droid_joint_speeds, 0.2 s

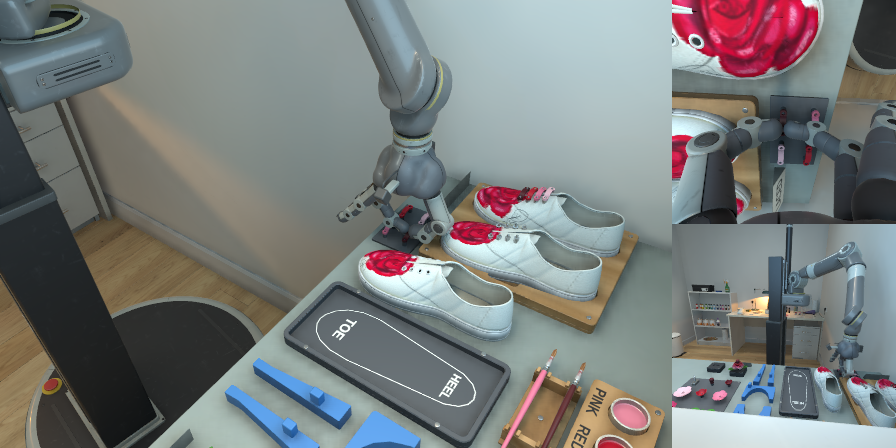R joints 31 67 -33 91 42 45 156, 392 -473 22, 0 0 -100, -18 98 0, 1, tips 0 -14 158, 30 117 163, 0 10 160, -30 119 162. Torso joints 847. Base. Camera -174 -943 645, 50 59 -63, 73 -68 -5

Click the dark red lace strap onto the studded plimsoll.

[-0.06, -0.10, -0.04, 0.11, 0.01, -0.05, 0.00, 1.00, 0.000, 0.011, -0.004, 0.000, -0.027, 0.024, 0.000, -0.013, -0.003, 0.000, -0.025, 0.022, 0.000, 0.000, 0.000, 0.00]
